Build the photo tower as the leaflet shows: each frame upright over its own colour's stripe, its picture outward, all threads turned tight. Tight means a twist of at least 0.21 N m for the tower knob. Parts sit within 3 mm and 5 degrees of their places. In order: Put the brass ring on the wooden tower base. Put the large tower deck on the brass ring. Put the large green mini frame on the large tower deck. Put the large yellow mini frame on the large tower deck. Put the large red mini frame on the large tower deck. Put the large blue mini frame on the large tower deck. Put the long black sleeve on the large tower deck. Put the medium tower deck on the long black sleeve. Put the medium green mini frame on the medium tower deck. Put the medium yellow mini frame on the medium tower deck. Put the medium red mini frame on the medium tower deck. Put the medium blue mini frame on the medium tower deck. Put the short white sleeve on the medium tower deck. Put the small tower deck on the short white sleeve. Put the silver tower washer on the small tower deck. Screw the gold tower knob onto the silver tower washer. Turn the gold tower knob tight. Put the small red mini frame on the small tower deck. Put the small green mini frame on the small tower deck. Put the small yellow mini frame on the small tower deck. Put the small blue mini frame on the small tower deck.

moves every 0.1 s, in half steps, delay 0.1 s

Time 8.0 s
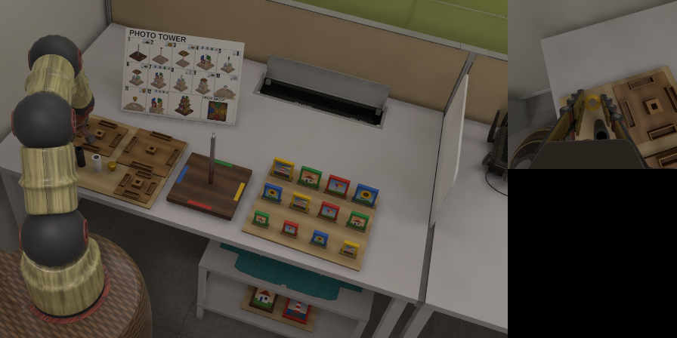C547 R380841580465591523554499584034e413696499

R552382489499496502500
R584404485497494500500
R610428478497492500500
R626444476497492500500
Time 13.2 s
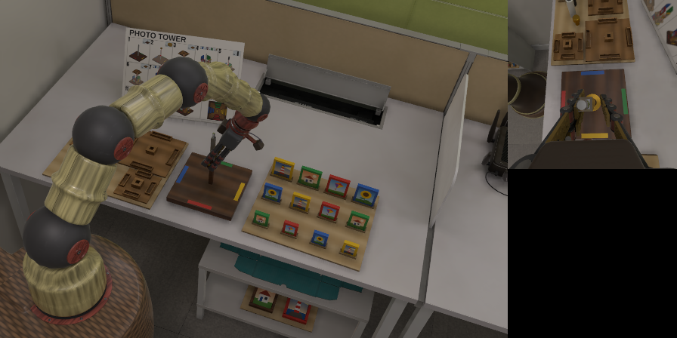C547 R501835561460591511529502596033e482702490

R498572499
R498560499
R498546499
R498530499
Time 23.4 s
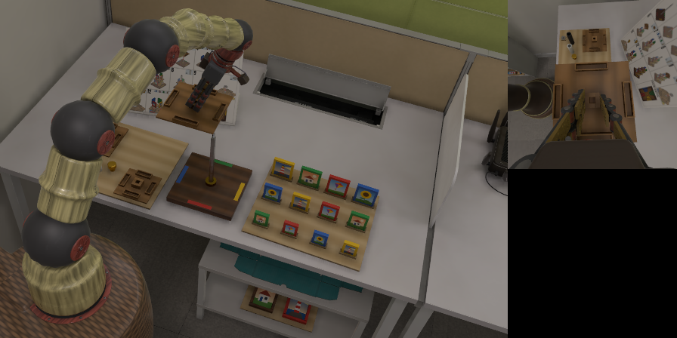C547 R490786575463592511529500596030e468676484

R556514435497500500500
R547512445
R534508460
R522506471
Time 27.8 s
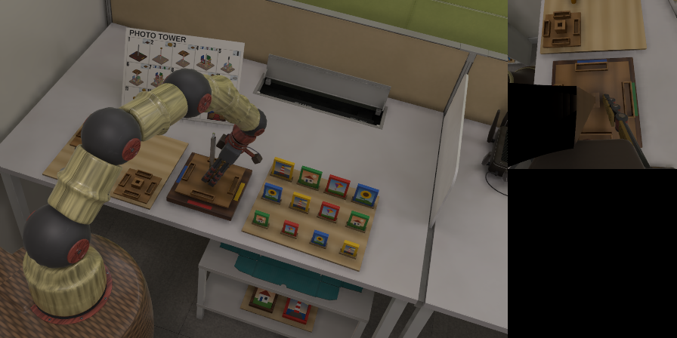C547 R503844560463592509528502596044e482706491

R498396496
R500376497499500502500
R500368497
R500362497
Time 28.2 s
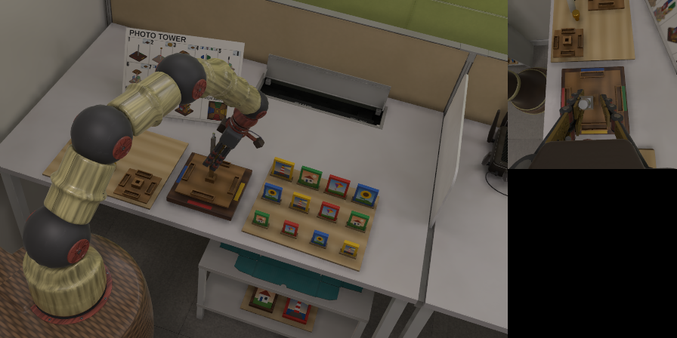C547 R503823560463593509529501596030e479690486

R503362497
R504364493
R515374489498500499500
R546430468496502489500
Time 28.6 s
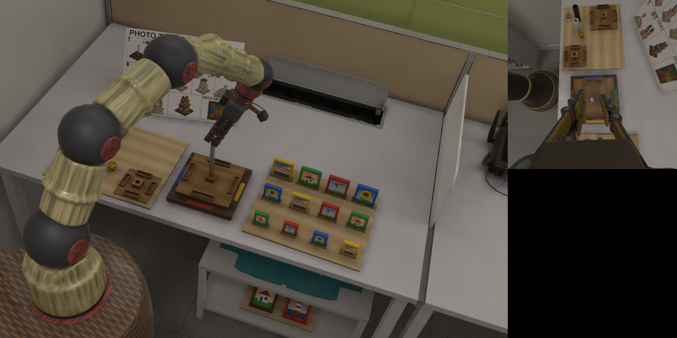C547 R503796560464593510529501596030e474676479

R579496447494502482500
R595550434493502478500
R600570438494502476500
R594578439492502475500
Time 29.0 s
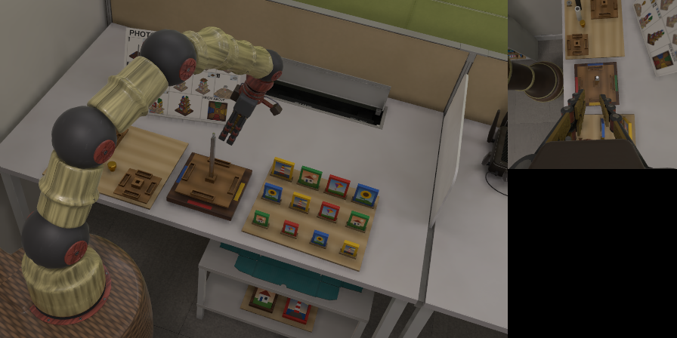C547 R518797550476597507530501595030e478676475

R589580439494502476500
R579578444494502476500
R570576452494502479500
R557568461496500483500
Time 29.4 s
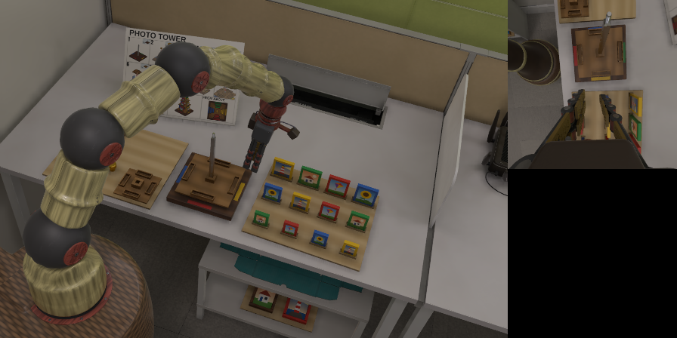C547 R536813539490599503532500595030e484682475

R546558468496500486500
R536540476498500487500
R524528481499502492500
R512514489
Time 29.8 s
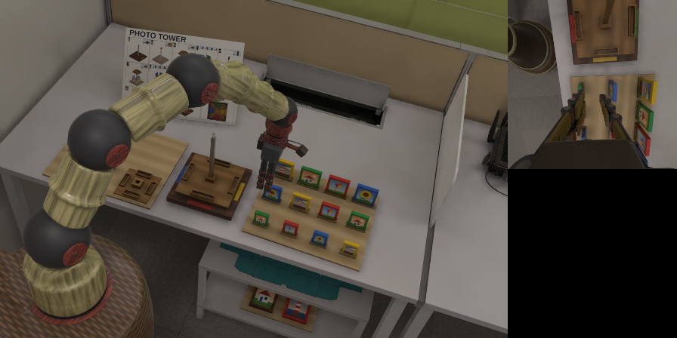C547 R545824534498600500532500595030e488687475

R502504494500500497500
hold
hold
R498498499
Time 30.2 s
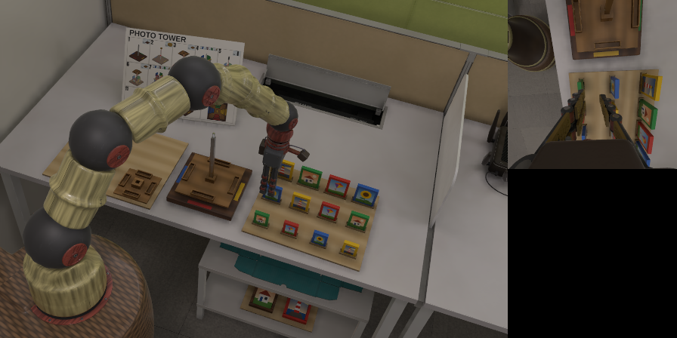C547 R546825533500600500532500595030e488688475

hold
hold
R498498499
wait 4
B503499500
B507498500
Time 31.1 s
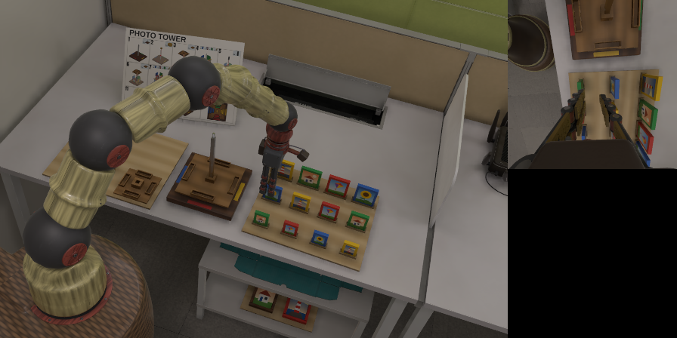C547 R546825533500600500532500595030e488688476

B513497500
B518496500
B524495499
B528494499
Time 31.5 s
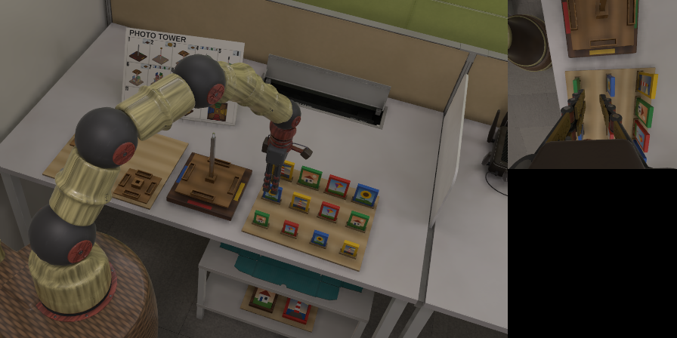C547 R550825537500600501532499595030e493689481

R498496499 B532493499
B534492500
B536492500
B538491499
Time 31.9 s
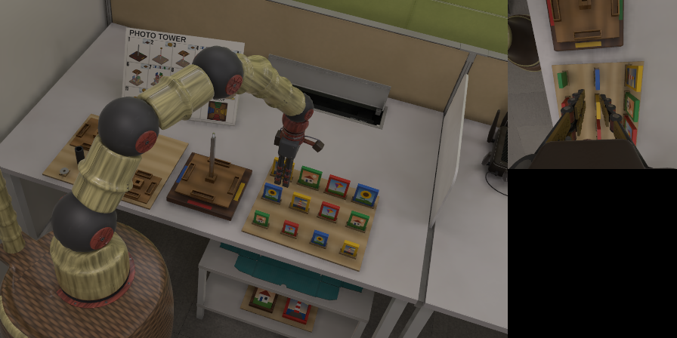C547 R560825546500600500532500595030e503688490

B538491499
B538491499
B536492500
B534493500
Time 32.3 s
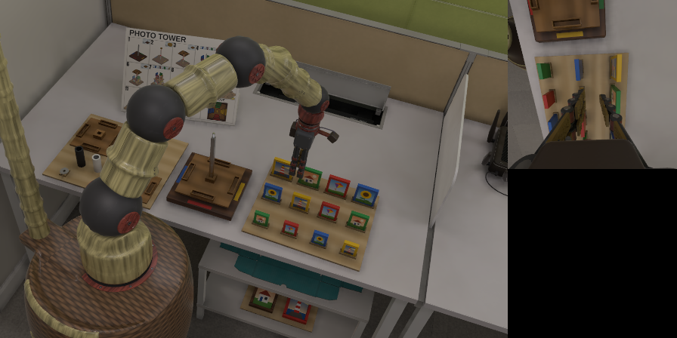C547 R572825556500600500533500595030e515688500

B530493499
B526494499
B522495500
B517496500
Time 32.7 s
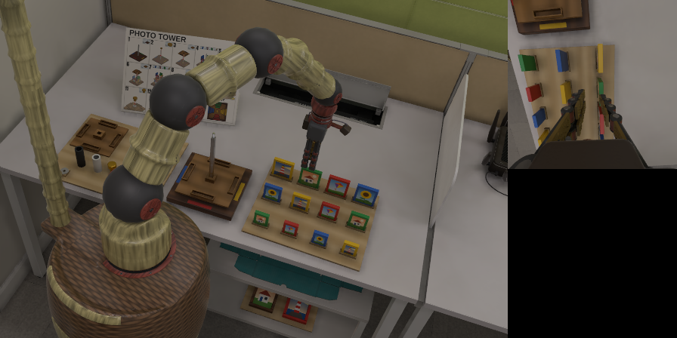C547 R580825564500600500533500594030e523688508

B511497500
hold
hold
hold
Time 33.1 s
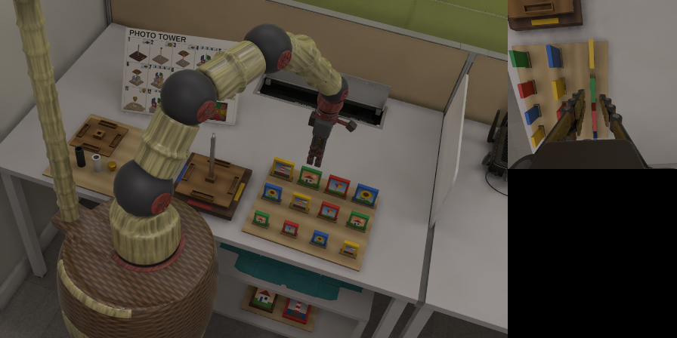C547 R583825567500600500533500594030e525688509

hold
hold
R500498500
hold
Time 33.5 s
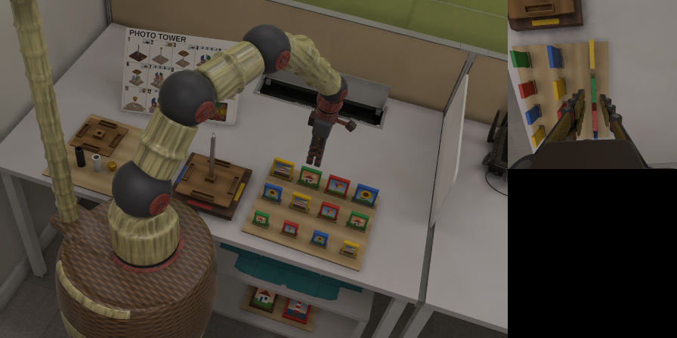C547 R583825567500600500533500594030e525688510

hold
hold
hold
hold
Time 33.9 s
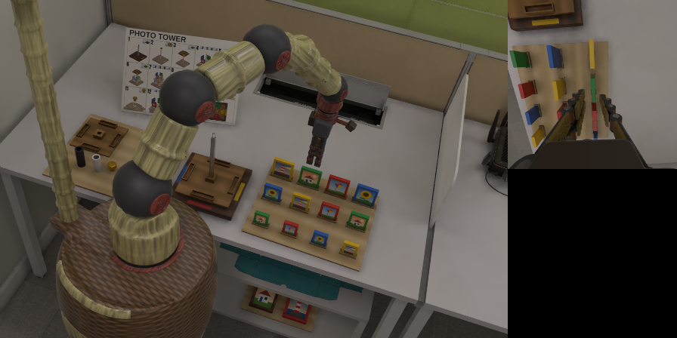C547 R583825567500600500533500595030e525688510

R499520502
R496544505
R495568503
R499570502
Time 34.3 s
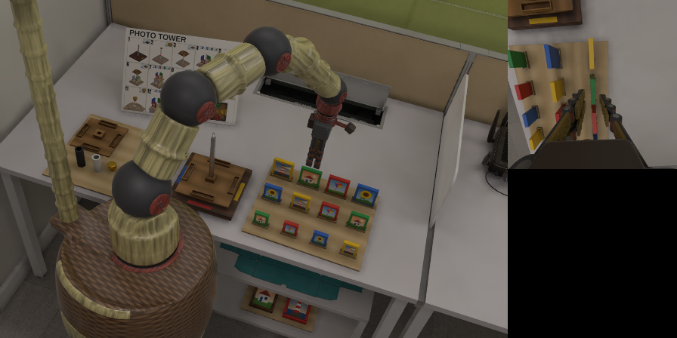C547 R583831568500600500533500595030e527694512

R500564497
R500554497
R498540499
R498526499
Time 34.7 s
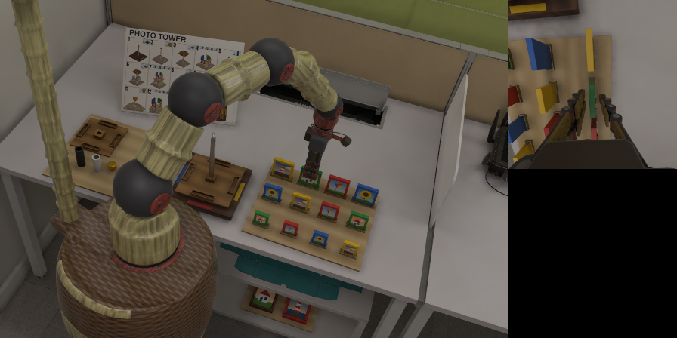C547 R583845568500600500533500595030e530702515

R498510499
R497502497
hold
R498496499498500499470
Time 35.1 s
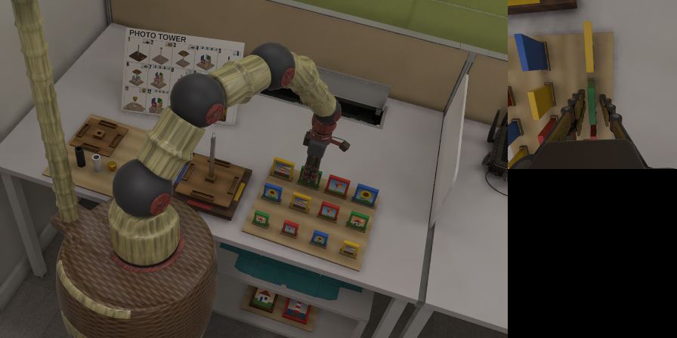C547 R583847568500600500533500594030e530703515

hold
R498496499500500500500
hold
hold
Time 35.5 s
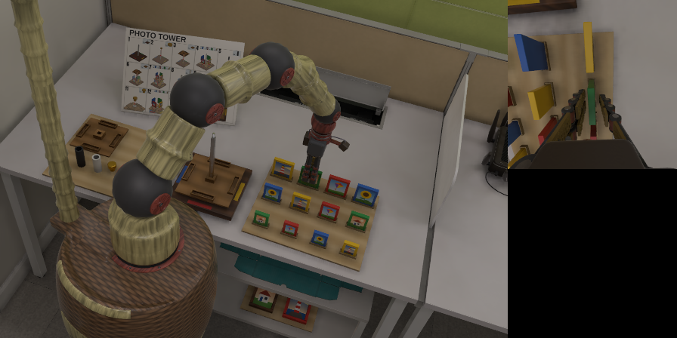C547 R583847568500600500533500594023e530703515

hold
hold
hold
hold
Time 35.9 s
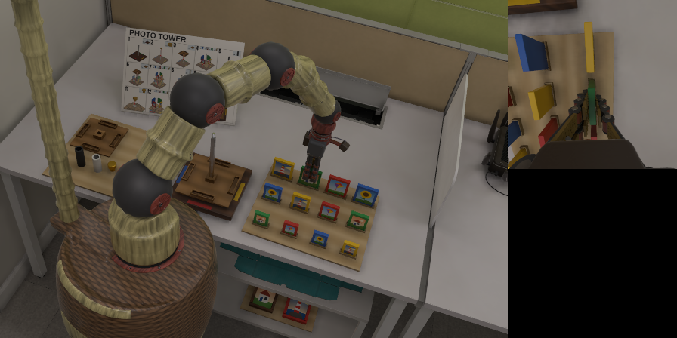C547 R583847568500600500533500594011e530703515

hold
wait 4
R498472499
R498446499
R497408500500502500500
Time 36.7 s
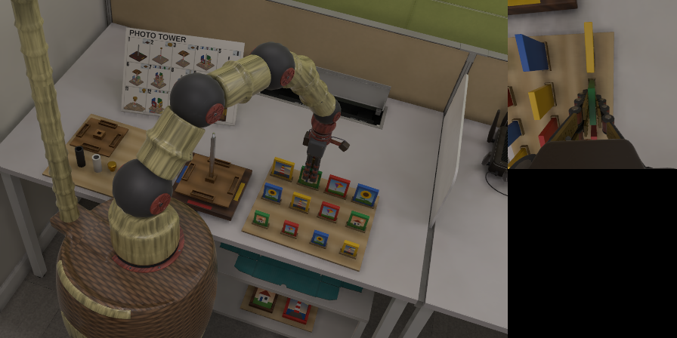C547 R583845568500600500533500594011e529700514

R491388498499508502500
R482374503500522500500
R469380503499536502500
R454416505499552502500
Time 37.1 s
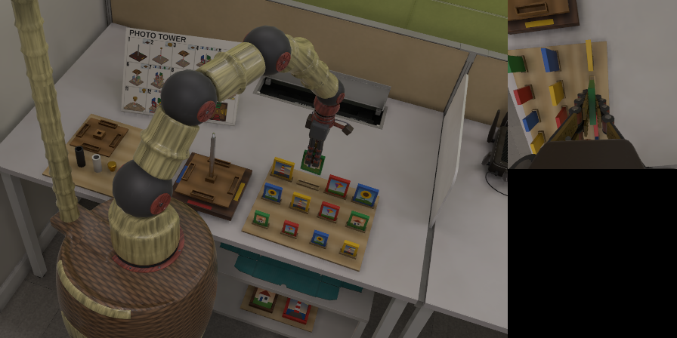C547 R581823568501600501542499591011e522684509

R444458508499564502500
R435492508497572503500
R437498510499574502500
R435496508500574500500
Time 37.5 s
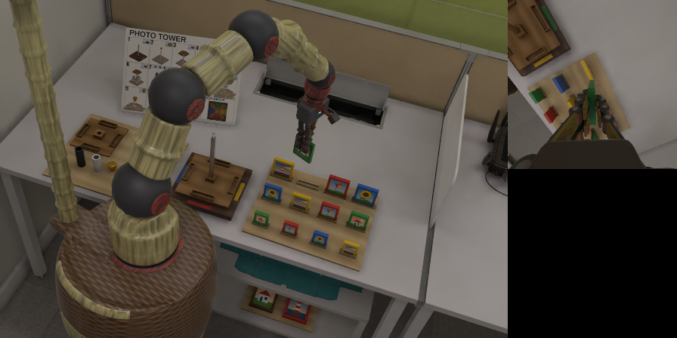C547 R569816570500600500577500563011e515678509

R435494506500572500500
R435494506500572500500
R438496505499574502500
R440498507499574502500
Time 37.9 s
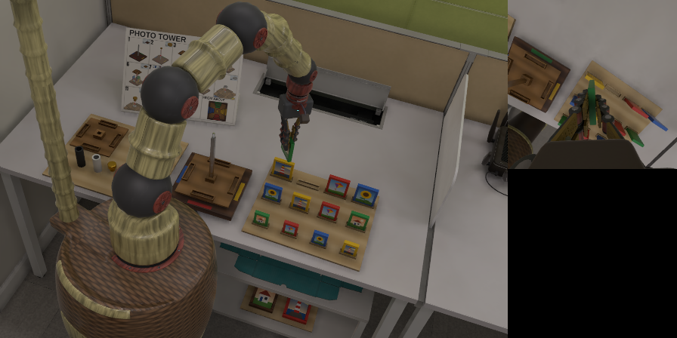C547 R556815572500600500598500518011e508675509

R440498509502572501500
R440500507502572501500
R438502505502572501500
R438506505500574500500
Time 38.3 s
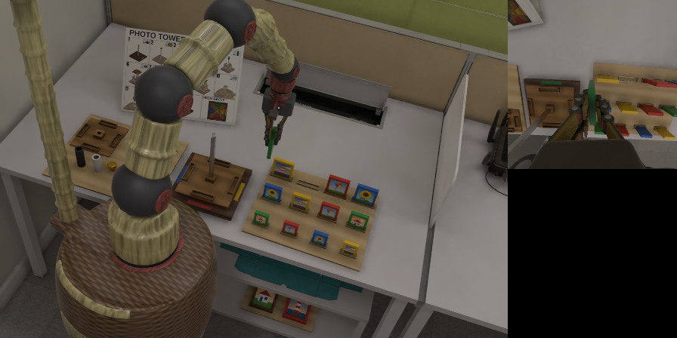C547 R544816574500600500594500467011e502673510

R438506508500574500500
R440508507500574500500
R439508504502572501500
R438506505502572501500
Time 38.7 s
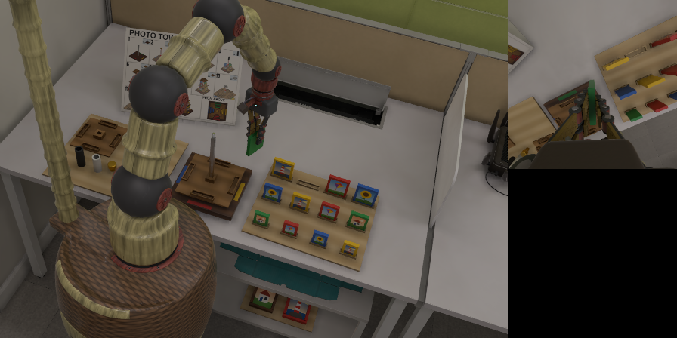C547 R532818576500600500566500425011e496672512

R438506505502572501500
R440508507500574500500
R440508507500572500500
R442508506500568500500
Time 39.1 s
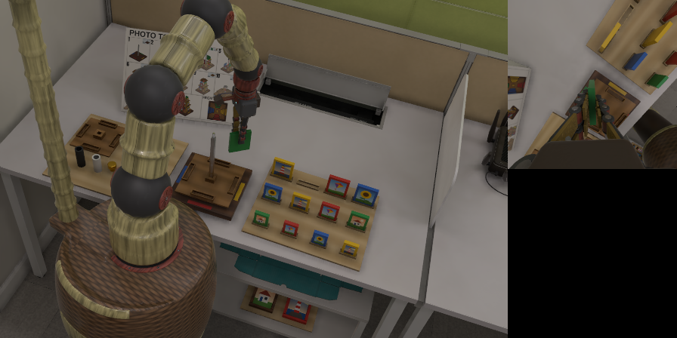C547 R519820578501600501521501402011e490672514

R449510504500562500500
R456518502502554501500
R465526502502542501500
R479532500502528501500
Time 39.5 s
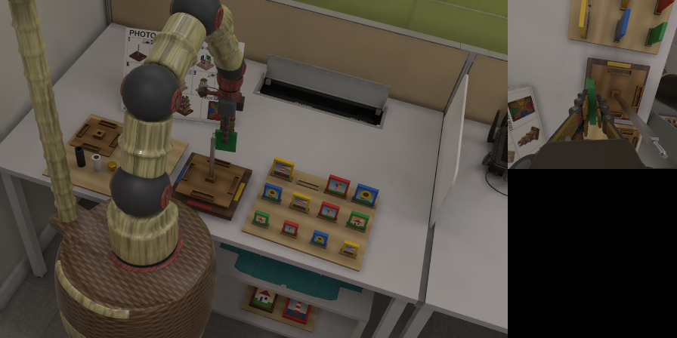C547 R509824579501600501479501402011e486673516

R490530499500514500500
R497518497
hold
hold
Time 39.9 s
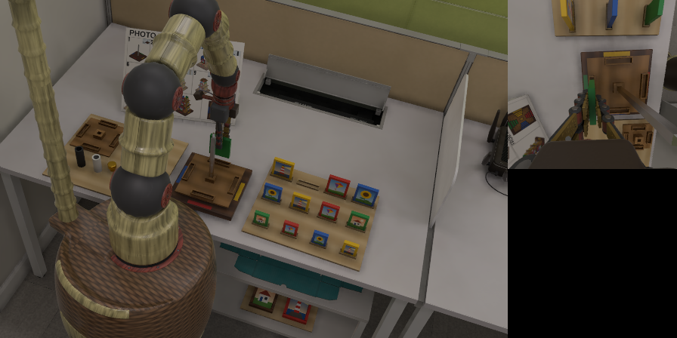C547 R507829580501600500470500404011e486676519

hold
hold
R501498498
hold
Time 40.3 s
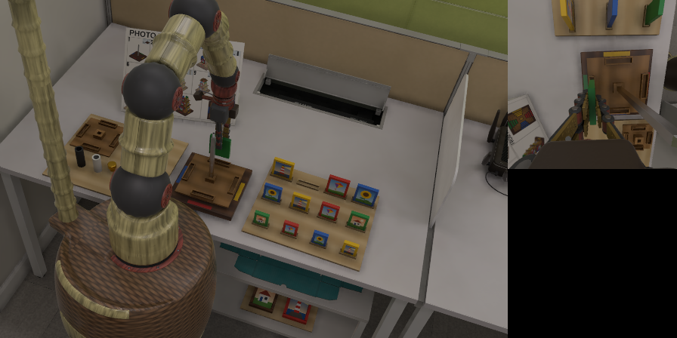C547 R507829580501600500471501404011e486676519

R503498497
R503498497
hold
hold
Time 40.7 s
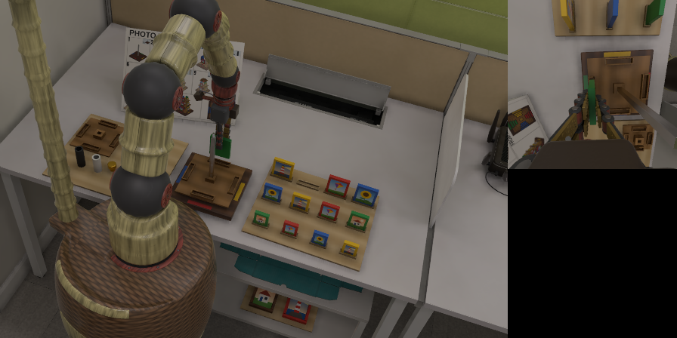C547 R507830580501600500471501404011e486676519

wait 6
R500494497
hold
hold
hold
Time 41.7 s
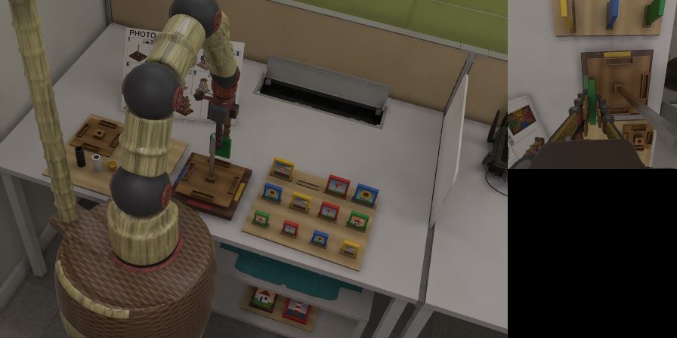C547 R507829580501600500471501404011e486676519

hold
R501496496
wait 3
R500512497
R500526497503500500500
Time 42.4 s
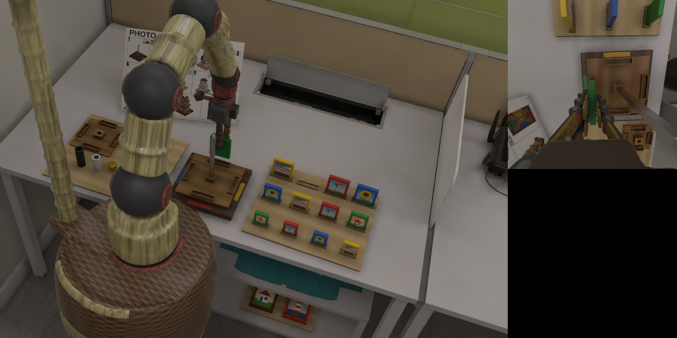C547 R507830580501600500471501404011e486677519

R500530497
R501520498
R500516497
R498514496
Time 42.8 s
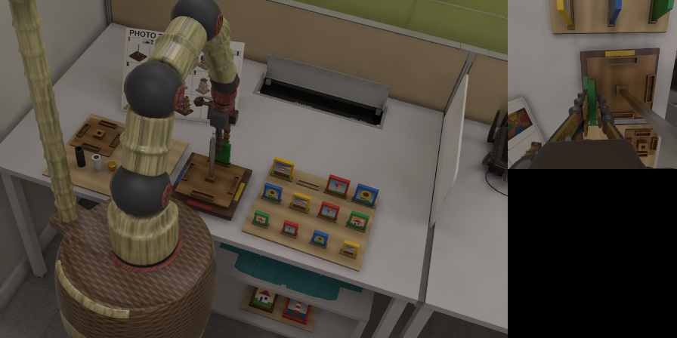C547 R507836579501600501471501404011e487680521

R500512497
R501510498
R501506498
hold
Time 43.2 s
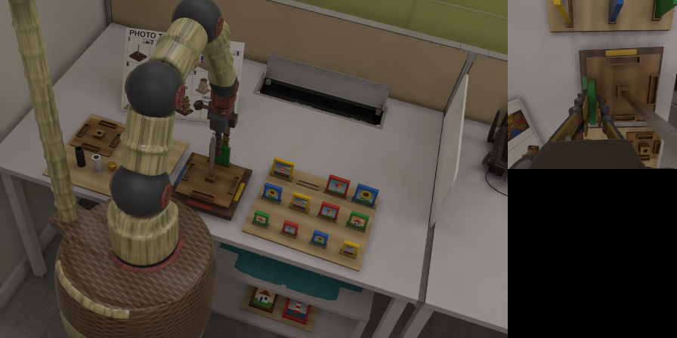C547 R507839580501600501471502404011e487682522

hold
hold
R500496497500500500511
hold
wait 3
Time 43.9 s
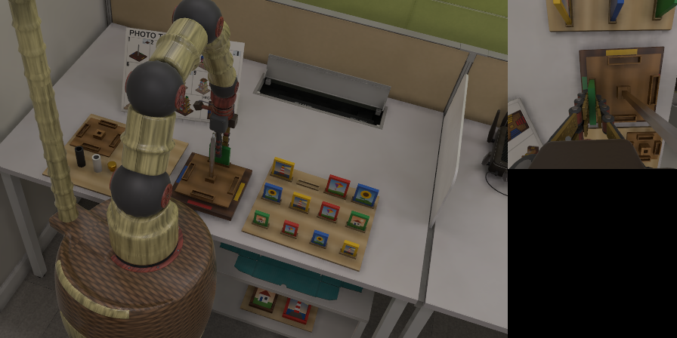C547 R507839580501600501471502404011e487682522

hold
hold
hold
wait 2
R500476497
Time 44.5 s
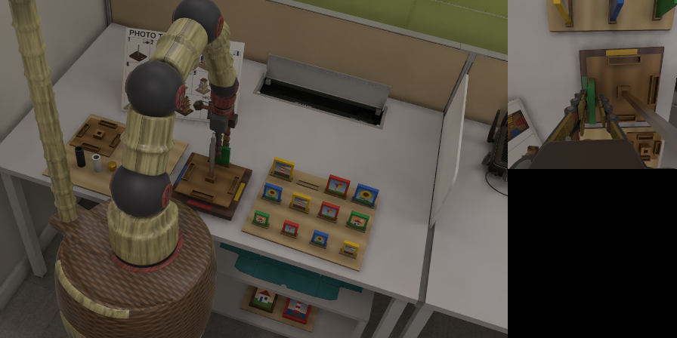C547 R507839580501600501471502404022e487682522

R501452496500500500508
R504422498
R514408496
R552424494
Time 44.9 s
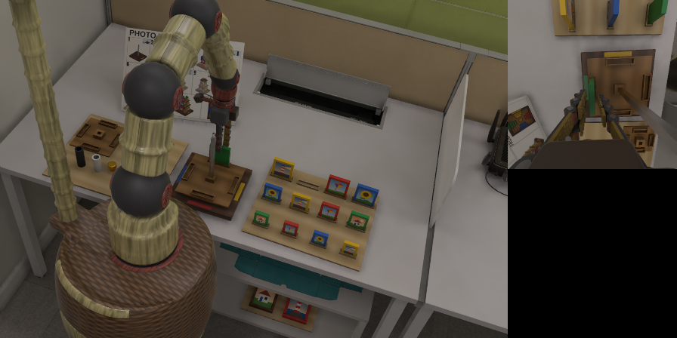C547 R508826579501600502471502404029e486674516

R593452492
R622488488499502502500
R630504492499504502500
R628514488
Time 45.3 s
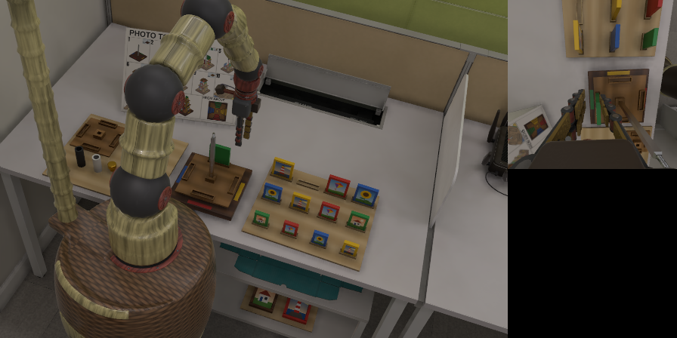C547 R529821578500600501470501405030e497674514

R624514489498502499500
R614512489
R600514490498502499500
R580524492
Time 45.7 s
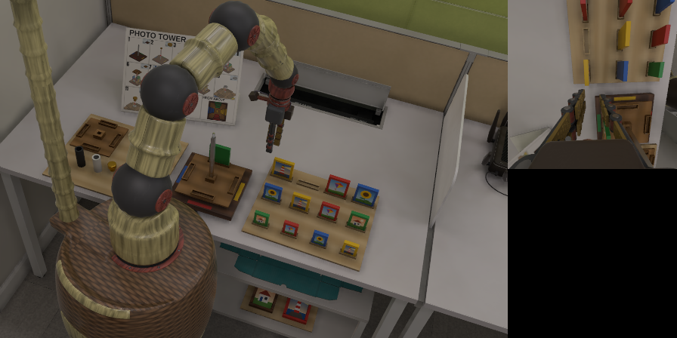C547 R552824576499600500468500405030e510680515

R558536494
R531538495
R513530498
R501516498
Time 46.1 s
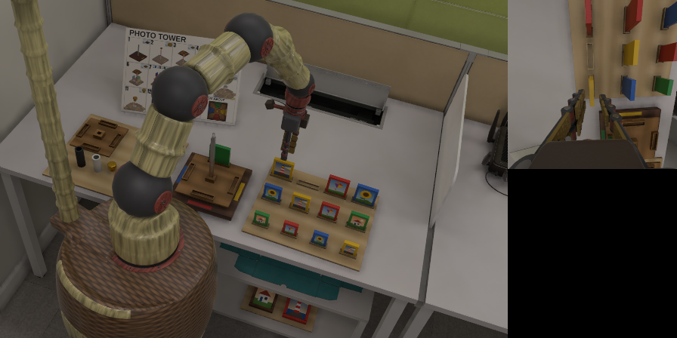C547 R561832575499600500468500405030e515687517

hold
hold
hold
R500498497
hold
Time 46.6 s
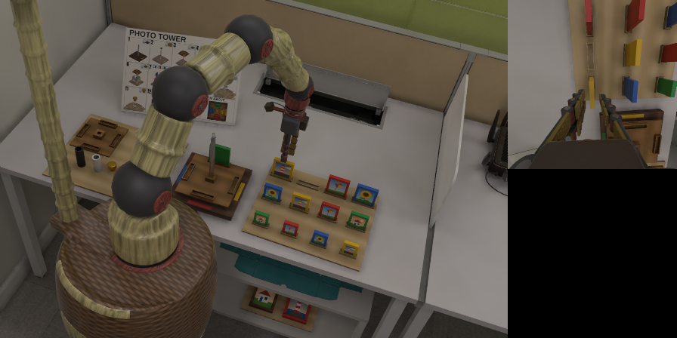C547 R561833575500600500468500405030e516688517

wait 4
R498498499
hold
hold
R500496497
hold
hold
hold
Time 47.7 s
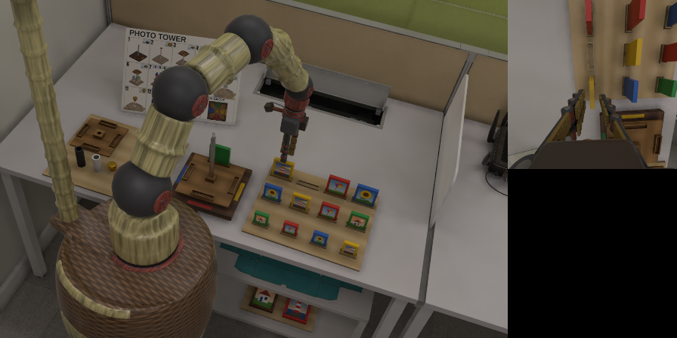C547 R560833575500600500468500405030e515688517

R501520498
R503544500
R501558498
R501552498
R500540497
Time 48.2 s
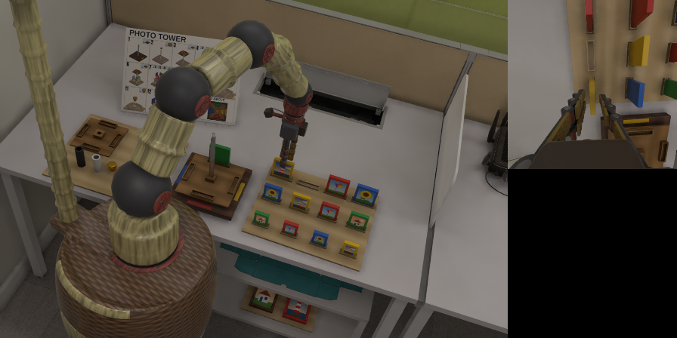C547 R561842576500600499468499405030e518695520

R498528496
R498512496
hold
hold
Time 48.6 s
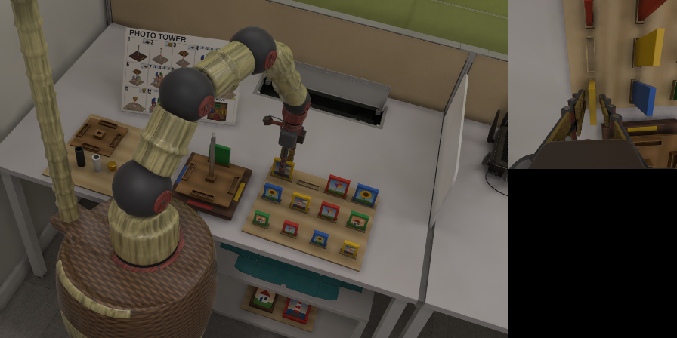C547 R561847576500600500468500405030e519698521

R498496499502500501470
hold
hold
hold
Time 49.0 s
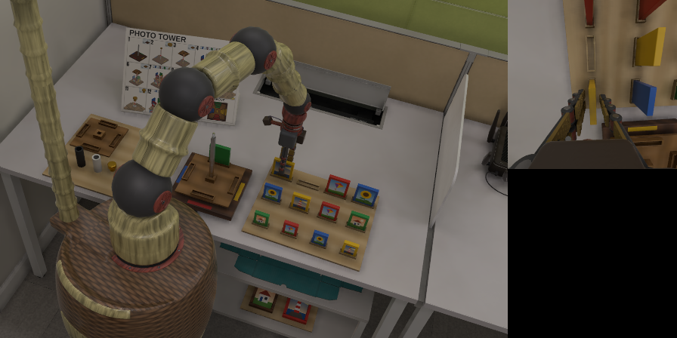C547 R561847576499600500468500405029e519698521

hold
hold
hold
hold
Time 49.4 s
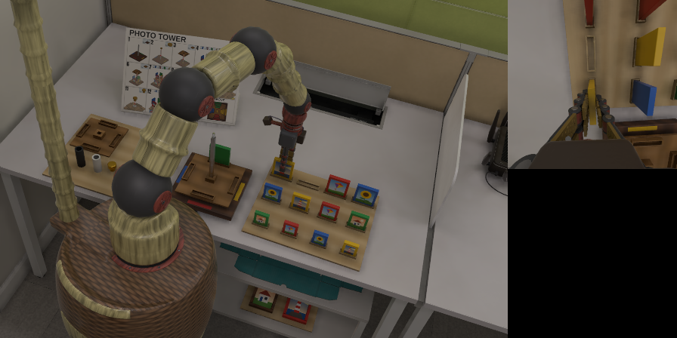C547 R561847576499600500468500405012e519698521

hold
hold
hold
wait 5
R500472497
